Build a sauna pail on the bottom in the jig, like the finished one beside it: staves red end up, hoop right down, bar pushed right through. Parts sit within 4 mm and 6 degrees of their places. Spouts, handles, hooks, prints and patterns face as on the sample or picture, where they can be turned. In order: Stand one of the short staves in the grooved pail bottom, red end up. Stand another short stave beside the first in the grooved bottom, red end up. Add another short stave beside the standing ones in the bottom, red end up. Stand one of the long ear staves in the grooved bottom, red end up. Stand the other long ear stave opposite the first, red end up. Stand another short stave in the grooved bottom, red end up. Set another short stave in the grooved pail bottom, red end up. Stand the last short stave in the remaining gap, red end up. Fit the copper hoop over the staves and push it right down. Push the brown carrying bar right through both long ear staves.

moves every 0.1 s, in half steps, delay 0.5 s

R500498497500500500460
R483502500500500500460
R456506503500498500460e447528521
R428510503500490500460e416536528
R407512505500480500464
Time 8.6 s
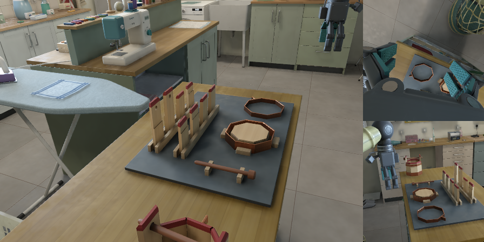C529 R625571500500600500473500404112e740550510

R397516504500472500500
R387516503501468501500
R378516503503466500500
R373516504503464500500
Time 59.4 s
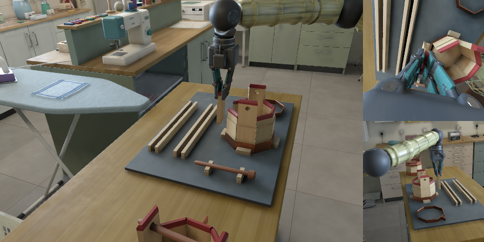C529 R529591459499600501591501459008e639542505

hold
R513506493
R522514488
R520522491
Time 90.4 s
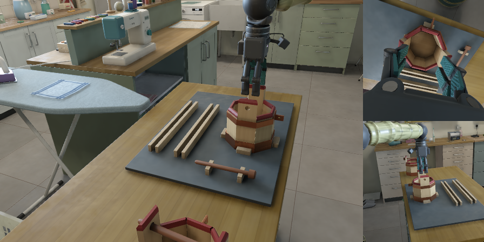C529 R550582449500600500459500409076e656515504

R550568473514500529460e542540520
R525568482509500522460e520532514
R505556491506500514478e500526508
R494540500503500506500e493516504
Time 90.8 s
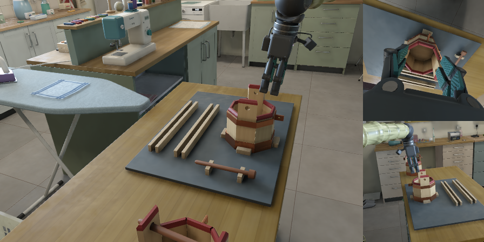C529 R564581443486599507459501409075e668515508

R493520502
R497506500
hold
hold
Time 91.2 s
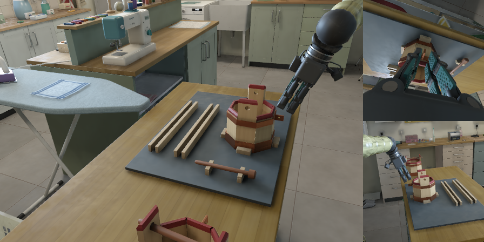C529 R573595438466593516458500409009e678523512

R494510500
R492522503
R496520507
R502514510
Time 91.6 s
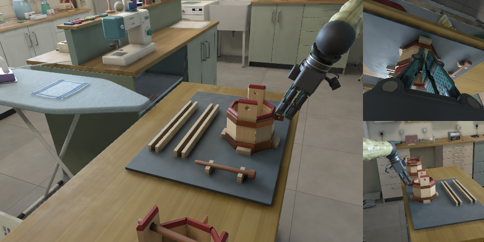C529 R572599439465592517458501409008e677525513

R502514510
R500520508
R499520507
R499520507
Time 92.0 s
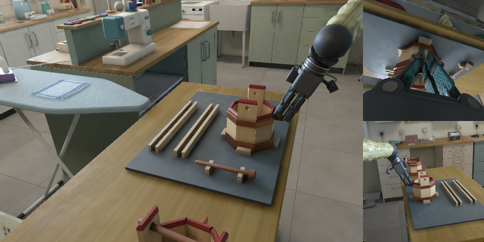C529 R571602439465592517458501409008e676525513

hold
hold
R504498501
R513476495
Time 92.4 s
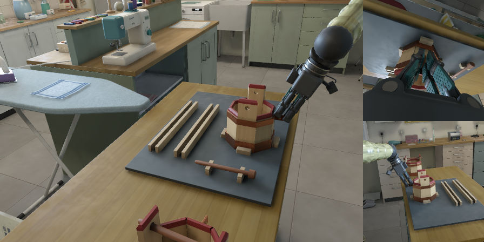C529 R572602440463592517459500409008e677527513

R512458490
R512452484501500499534
R513466466e489484495
R514484444498500496500e466474487
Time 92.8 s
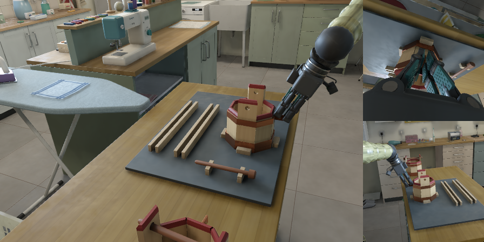C529 R572602440463591517459500409008e678527513

R499506419494500489500e423454471
R480520404490500479500e387446456
R454532407489500473500e364458449
R433540420488500472500e363478444
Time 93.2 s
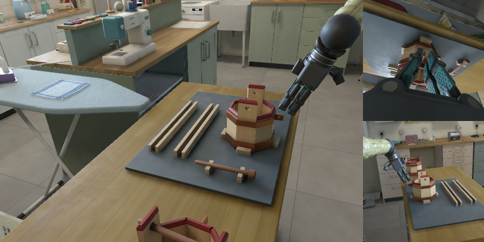C529 R574594438464592517459501409024e679524513

R416544434488500475500e370494443
R409544442488500478500e380508444
R412542445490500482500e389516445
R419540446490498485500e404522450
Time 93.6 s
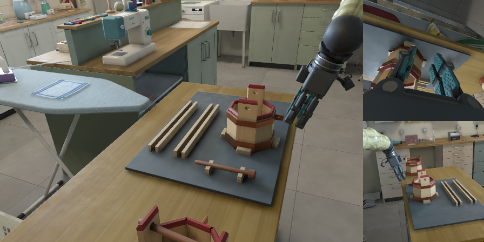C529 R573596420475596513459501409042e664515507

R441534452493498490500e425520457
R462526464496500493500e450514469
R482512481e476508485
hold
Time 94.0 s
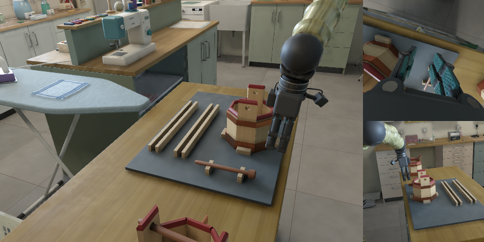C529 R555606406493600505458502409042e636513494

hold
hold
hold
hold
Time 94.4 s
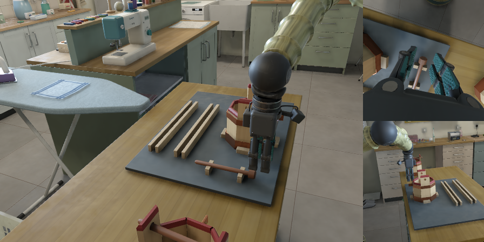C529 R544612397501600501459501409042e618516485

R500520500
R500542500
R501552499e487526502
R501544499500500500460
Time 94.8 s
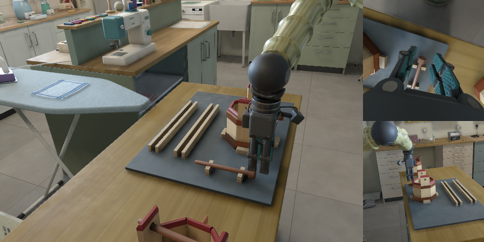C529 R544612397501600500459501409042e618517484

R501526499499500501460
R500508497499498501460
hold
R500496500500500500500
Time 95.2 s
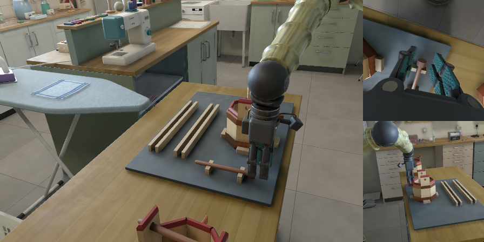C529 R544618397501600500459501409042e616518484

R500476500
R499452499500504500500e511478500
R491430497500528500500e511466494
R483422495501554499500e508456486
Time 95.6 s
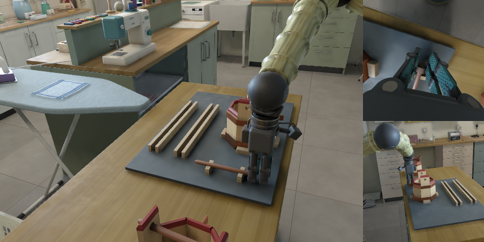C529 R544623397500600500459500409022e615522484

R471426492501570499500e498456476
R461438486500578500500e489456468
R453448483501582501500e482456461
R450454480501582501500e477458454
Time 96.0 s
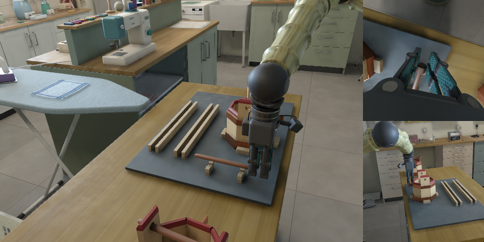C529 R544616397500600500456500410022e616519484

R447460477500582500500e476464453
R448466476500580500500e475466451
R453476480501578501500e475470454
R460482484501572501500e480474460
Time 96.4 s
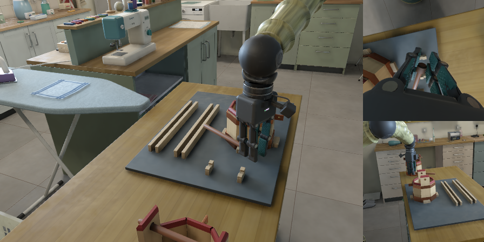C529 R537601395501600500416500445022e617510480

R476492494500558500500e491482475
R490498502499540501500e500488489
R500500511500520503500e507492501
R506500514501506501500
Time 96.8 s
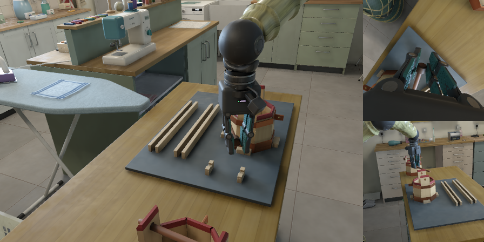C529 R526593390501600500400501503022e611502470

R506498508
hold
R500500500
hold
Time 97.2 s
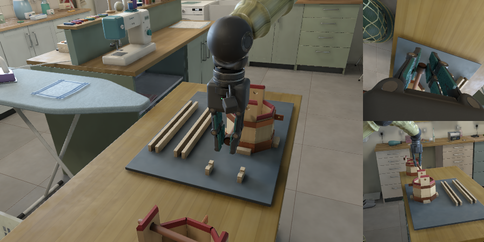C529 R521592389501600500408501540022e609497464

hold
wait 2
R501500501
hold
R501500499
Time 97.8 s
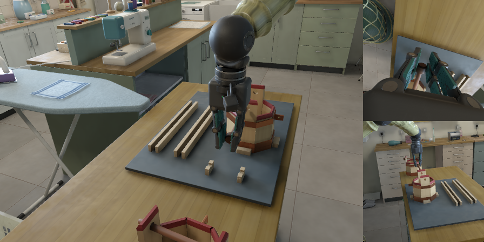C529 R522592391500600500409500541022e610497465

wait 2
R507500510497500500500
R513500521
R516498526
R516500529e521506525
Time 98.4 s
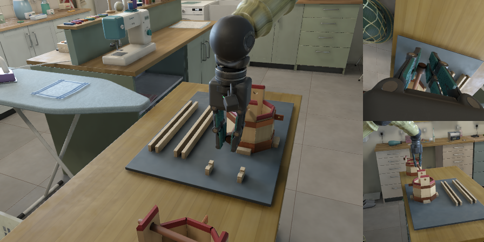C529 R522592391500600500409500541022e610497465

R518500536e525508532
R520500546e531506534
R524500553e538504536
R524500553e539502534
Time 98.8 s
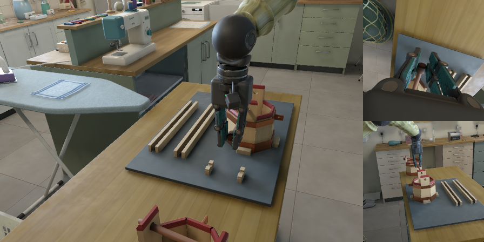C529 R524592394500600499409500541022e612497467

R523498552e539504534
R524500550e539504534
R523500549e536506532
R520500543e532506527
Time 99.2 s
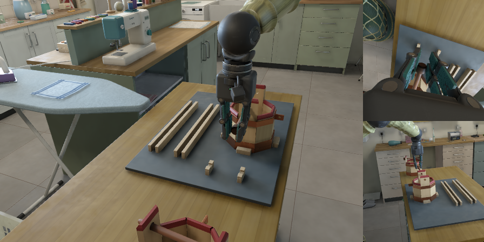C529 R528592402500600499409500541022e618498473

R512500525
hold
hold
hold
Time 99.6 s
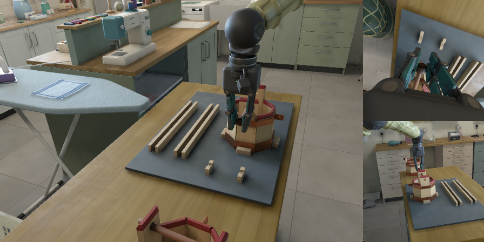C529 R533592413500600499409500541022e626499481

hold
R503498506
R505498513
R508500518
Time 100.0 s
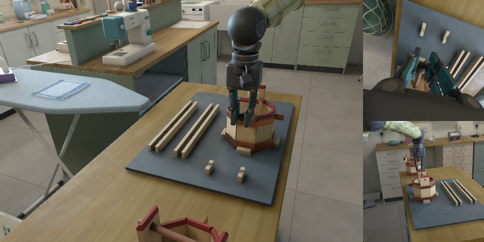C529 R535592418500600499409501541022e630500485

R510500521
R510500521
R512500522
R511500524e517510516
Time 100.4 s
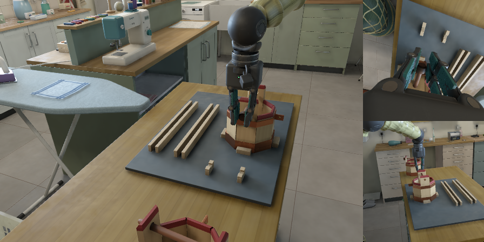C529 R535592419500600499409500541022e631500485

R511500524
R511500524
R510500521
R509500517
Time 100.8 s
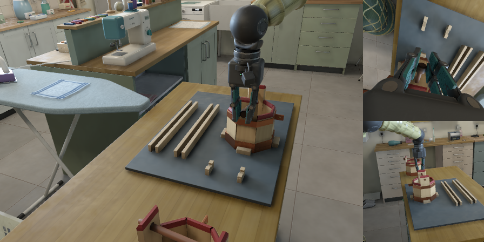C529 R537592423500600499409500541022e634500487

R506502511503500500500
R501502501
R497502492
R494502489501500499500
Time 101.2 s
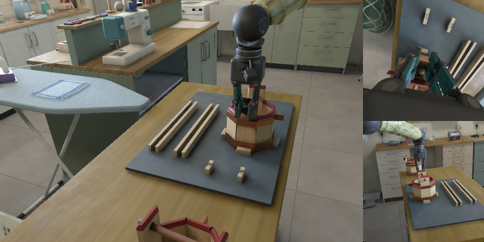C529 R540592428500600499409501541022e638502490

R494502489
R498500493
R500500497499500501500
hold
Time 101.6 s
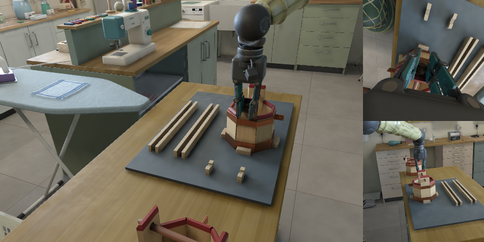C529 R540592430500600500409500541022e639502491

hold
hold
R500500497500500500523
hold
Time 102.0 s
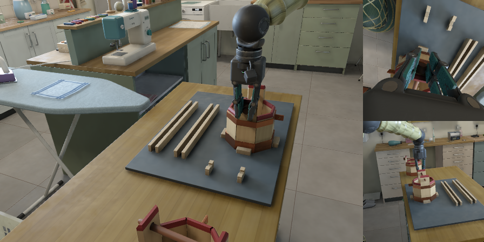C529 R540592428501600501409500541022e638501489

hold
hold
R497492492e499504501
R491478480
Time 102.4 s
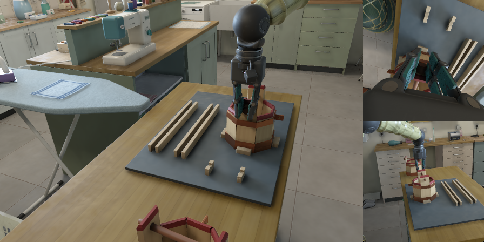C529 R540592428500600500409500541022e638501490

R487458473
R488436472
R491424475e500472483
R491420478e501476484
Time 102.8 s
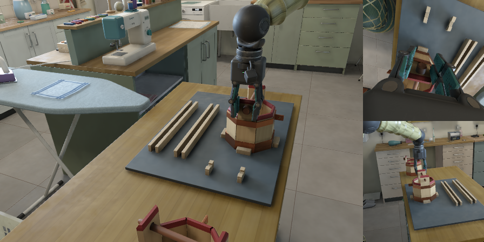C529 R540592428500600500409500541045e638501490

R491430483e501476484
R492446485
R497466489
R498484496
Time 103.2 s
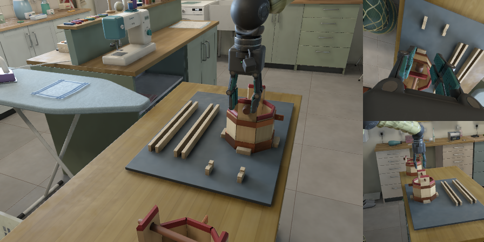C529 R537581423500600500409500541045e636497486

hold
R500502500
hold
hold
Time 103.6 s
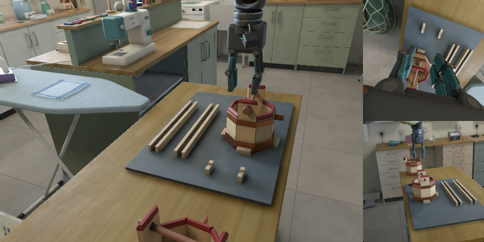C529 R535568419500600500409500541045e636492483

R496504507497484497460
R486510520494464492460e485532513
R473524543491444489460e472552518
R461538565488430486466e465564519
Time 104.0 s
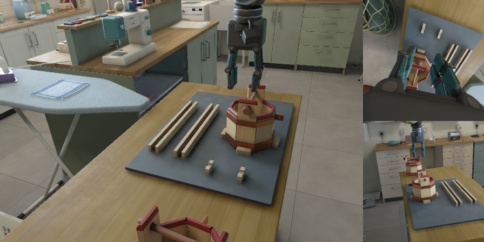C529 R535567419500600500409500541045e636491482

R456548582484424485500e461572518
R457552586483422486500e461574515
R464554587480420489500e465572514
R471554586477420489500e466570509
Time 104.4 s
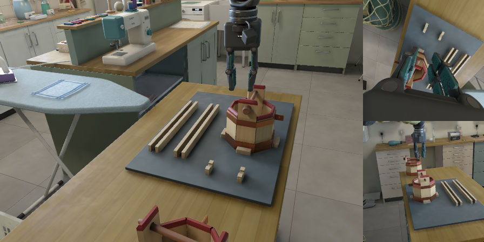C529 R534568422504600498403505524022e635494484

R484556581473422491500e472566509
R496558571471424492500e482560510
R513554553474434495500e495550514
R525548535479446496500e505544518
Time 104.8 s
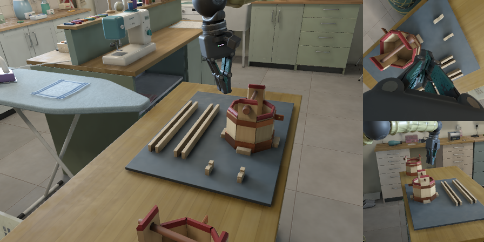C529 R524579440518598491407514467000e627509487

R526538516486466498500
R517530502494484500500
R507516496
R503504497500500500500
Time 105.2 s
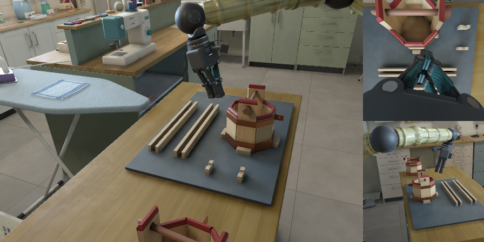C529 R522591457531594485441507420000e622523490

hold
hold
R503510497
R507520496
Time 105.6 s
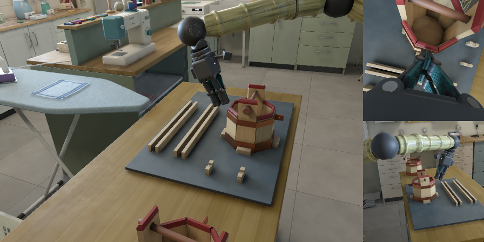C529 R526599460536592484459500409000e623530493

R507520496
R506516500
R506512503
R506512505
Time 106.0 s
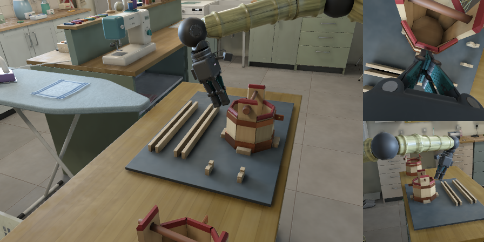C529 R526599460536592484459500409000e623530493

hold
hold
hold
R495492506
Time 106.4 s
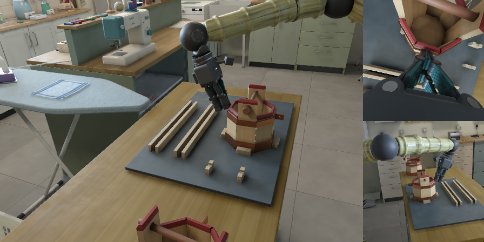C529 R527603459536592484459500409000e623531494

R485472508e493496493
R486454503
R499446499
R524430495502500504500
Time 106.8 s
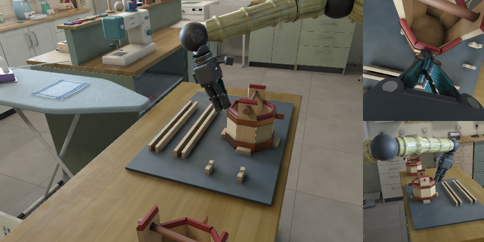C529 R528603460536592483459499409000e624531494

R552420491505500510500e562464528
R582430486511500521500e602470549
R597452482515500534500e630478560
R594480479518500539500e632490556
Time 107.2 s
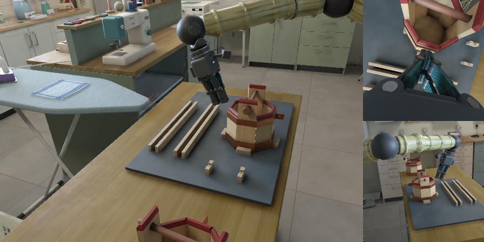C529 R525596461536592483459500409000e623530493

R577502479518500539500e616508546
R545522487511500527500
R521532498505500513500
R507534507
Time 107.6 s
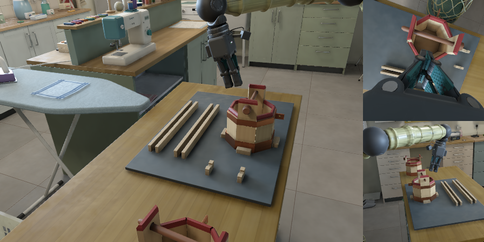C529 R538582459525596489459500409000e636523499

R507526510
R507512513
R506504511
R505500510
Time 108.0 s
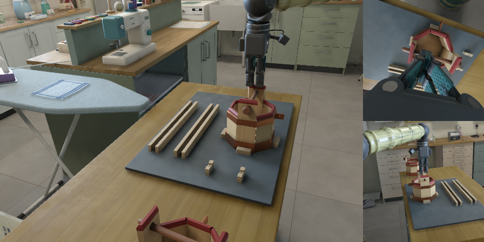C529 R552583456501600500459500409000e659523508

R503500508
R503500506
hold
hold
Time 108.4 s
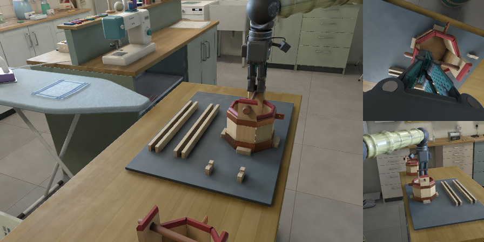C529 R554588459500600500459500409000e662526510

hold
R491496483
R482494467500500500525
R479494455e466490487
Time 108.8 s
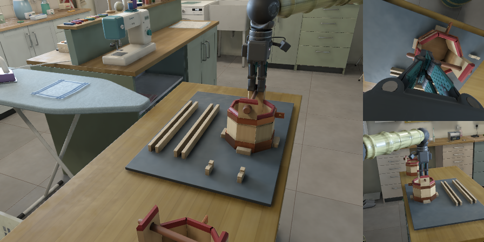C529 R554588460500600500459500409000e664526510

R480496454500500500540e467492488
R486502465500500500540e473496491
R490504479500500500540
R495506490500500500540
R500506497500500500540
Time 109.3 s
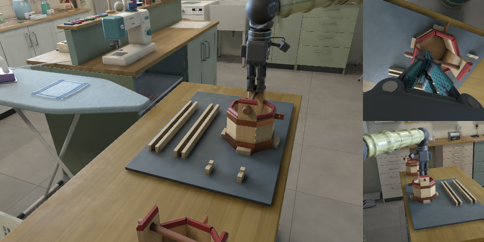C529 R553587457500600500459500409000e661525509

R501508499500500500540
R500506500500500500540
R500504500500500500530
R503504503500500500514
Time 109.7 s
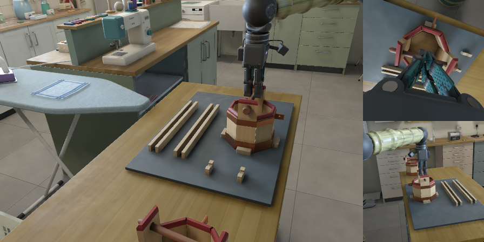C529 R549588450501600500459500409014e655524507

R504504504
R503502506500500500510
R503500506
R503498506
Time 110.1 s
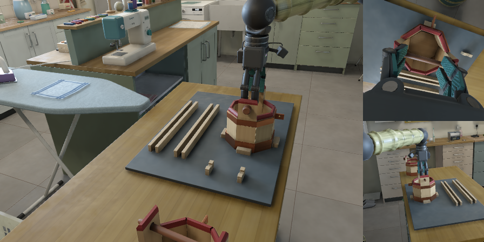C529 R549589450501600500459500409090e655524507

hold
R501498501503500500489
R500498500
R500496497500500500471
